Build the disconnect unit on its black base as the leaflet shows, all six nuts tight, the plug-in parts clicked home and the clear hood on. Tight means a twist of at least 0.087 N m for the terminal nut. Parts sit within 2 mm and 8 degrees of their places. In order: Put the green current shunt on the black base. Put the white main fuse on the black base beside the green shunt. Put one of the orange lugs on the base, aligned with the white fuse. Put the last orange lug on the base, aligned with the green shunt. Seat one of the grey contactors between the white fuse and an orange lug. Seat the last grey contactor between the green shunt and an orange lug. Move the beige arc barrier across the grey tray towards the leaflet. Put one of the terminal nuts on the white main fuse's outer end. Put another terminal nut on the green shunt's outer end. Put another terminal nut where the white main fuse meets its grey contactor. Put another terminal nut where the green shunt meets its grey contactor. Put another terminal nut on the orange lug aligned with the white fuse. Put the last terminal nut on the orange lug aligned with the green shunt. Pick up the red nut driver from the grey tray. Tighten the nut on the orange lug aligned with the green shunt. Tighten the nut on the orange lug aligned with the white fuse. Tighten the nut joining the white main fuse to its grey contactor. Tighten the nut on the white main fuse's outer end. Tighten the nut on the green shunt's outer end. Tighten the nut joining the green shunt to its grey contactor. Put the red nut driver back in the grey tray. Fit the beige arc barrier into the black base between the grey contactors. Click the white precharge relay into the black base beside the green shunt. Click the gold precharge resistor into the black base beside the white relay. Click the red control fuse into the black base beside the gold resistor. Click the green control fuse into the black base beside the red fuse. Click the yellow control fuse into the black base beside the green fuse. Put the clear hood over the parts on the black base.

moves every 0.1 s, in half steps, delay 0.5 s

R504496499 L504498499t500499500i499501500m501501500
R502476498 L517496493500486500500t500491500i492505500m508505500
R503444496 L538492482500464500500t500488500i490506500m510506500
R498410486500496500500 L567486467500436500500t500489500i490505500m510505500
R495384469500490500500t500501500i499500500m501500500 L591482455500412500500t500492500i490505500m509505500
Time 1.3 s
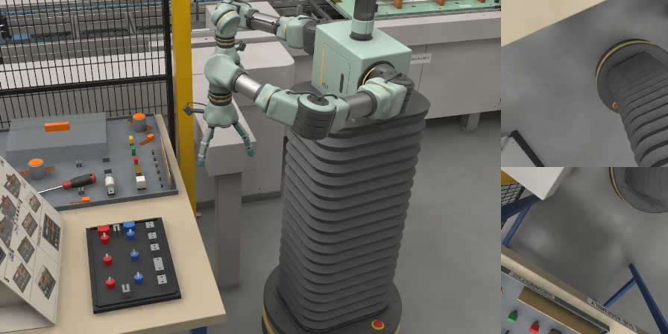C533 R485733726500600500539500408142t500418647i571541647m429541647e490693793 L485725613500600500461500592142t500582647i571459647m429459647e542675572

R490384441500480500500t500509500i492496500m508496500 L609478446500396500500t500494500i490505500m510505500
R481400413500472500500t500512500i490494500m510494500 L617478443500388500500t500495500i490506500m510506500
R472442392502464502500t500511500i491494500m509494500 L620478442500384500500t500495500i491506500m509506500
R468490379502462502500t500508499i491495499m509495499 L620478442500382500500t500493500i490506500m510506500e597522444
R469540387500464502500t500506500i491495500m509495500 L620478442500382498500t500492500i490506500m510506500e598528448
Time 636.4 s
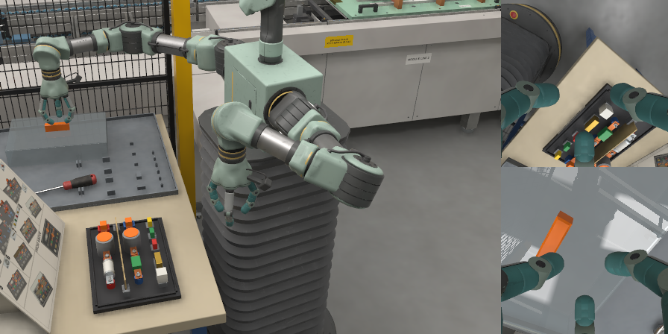C533 R344755707500600499523499403040t500472647i524514647m476514647e410695734 L494716531500600500491500400048t500532646i528484646m472484647e558675506

hold
R501520504500502500500
R500540507500504500500
R501558509
R501556504
R504540502
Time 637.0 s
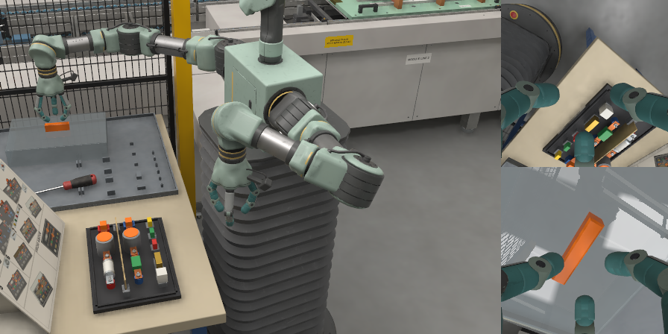C533 R342756710500600500523500403040t500472647i524514647m476514647e409695732 L494716531500600500491500400048t500532646i528484646m472484647e558675506

hold
hold
hold
R503498501
Rt500504500i496498500m504498500
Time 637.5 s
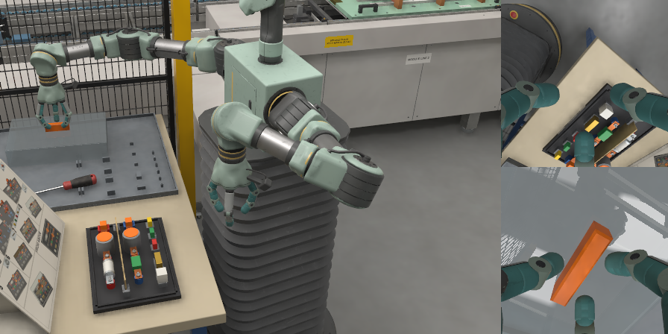C533 R342765711500600500521500402040t500472647i524514647m476514647e409700731 L494716531500600500491500400048t500532646i528484646m472484647e558675506

Rt500512500i490494500m510494500
Rt500512500i490494500m510494500
Ri492496500
Rt500505497i494497496m506496496
Rt500513492i485491489m515490489
Rt500521487i477485482m524485482
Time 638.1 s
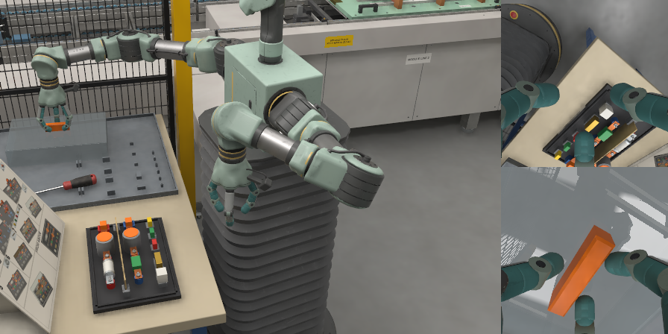C533 R342766711500600500521500402038t500473647i524513647m477514647e409700731 L494716531500600500491500400048t500532646i528484646m472484647e558675506

Rt500522487i480486485m520486485
Rt500524487i486485490m515486489
Rt500524487i488485491m512485490
Rt500523487i489484491
Rm511484490
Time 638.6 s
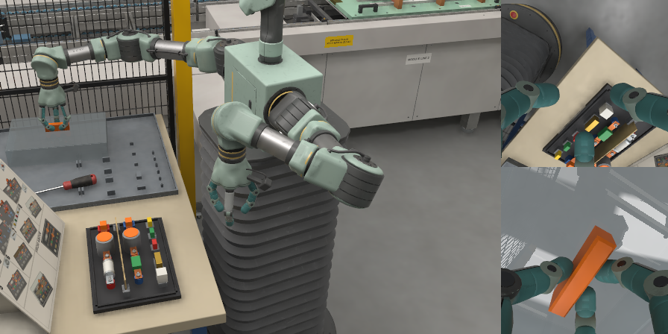C533 R342766711500600500521500402014t500481646i510508643m490508643e409701731 L494716531500600500491500400048t500532646i528484646m472484647e558675506

Ri490483489
hold
Ri491483490m510483490
hold
hold
R504492502i492482490m509483490 L503498501
hold
Rt500524486i493482491m508483490
hold
Ri494482491m507483491
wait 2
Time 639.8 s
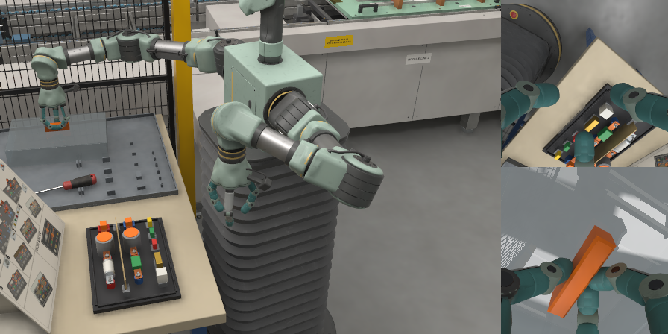C533 R342766711500600500521500402009t500481646i507507642m493507643e409700731 L494716531500600500491500400048t500532646i528484646m472484647e558675506

R503462498t500526485i495482492m506483492
R508428494
R519392482501494502500i496481492m505482492
R537374465501488502500
R562386439500478500500
R582410418500470500500i497482493m504482492
R599446400501462497500
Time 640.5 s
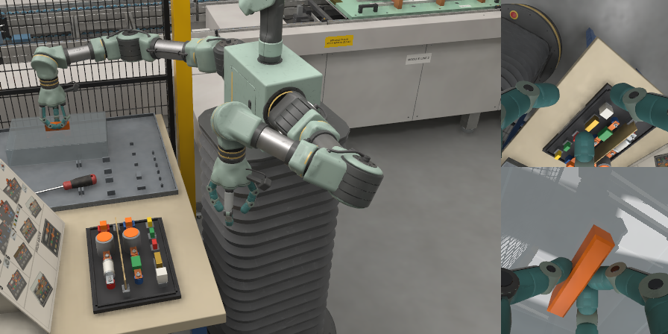C533 R342763711500600500521500402009t500481646i507507642m493507643e410699732 L494716531500600500491500400048t500532646i528484646m472484647e558675506

R606470392502460499500
R609486390500458500500
R609492390500458500500
R611494389499458498500
R611496389499458498500
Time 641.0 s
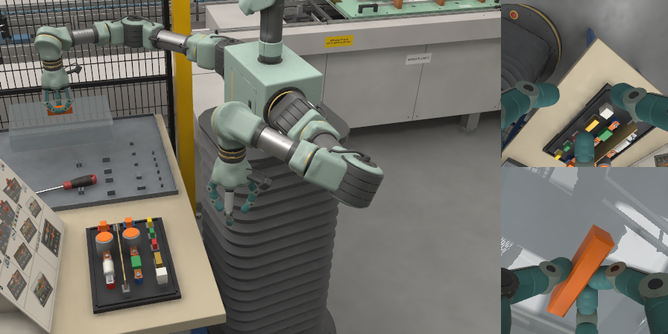C533 R353744700499600500535501406010t500481646i507506643m493506643e412690738 L494716531500600500491500400048t500532646i528484646m472484647e558675506

R610496387499458498500t500527484m503482493
R609494386499458498500
R605494383499458498500
R601494381499458498500
R594494379500458500500
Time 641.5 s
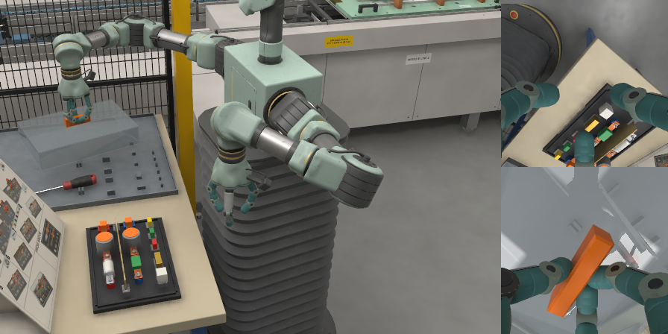C533 R373743678499600501560501420010t500481646i507506643m493506643e412690737 L494716531500600500491500400048t500532646i528484646m472484647e558675506

R589494375500458500500
R583494372500458500500
R577494368497456499500
R570494364497456499500
R563494361497456499500
